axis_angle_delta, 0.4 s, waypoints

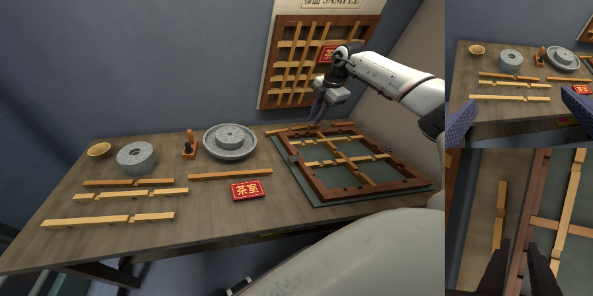R 482 -645 904, 12 -17 -98, -96 23 -16, 27. L 274 334 1132, 64 -54 -55, -39 -84 37, 128. Base. Head -26 42. Camera 145 -36 1247, 67 -32 -67, -43 -90 0

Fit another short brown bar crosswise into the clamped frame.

right position: 5.0 2.4 -4.0; rotation: 0.67 -0.67 0.33 9.7
left position: 0.0 0.0 0.0
base: 0.0 0.0 0.0
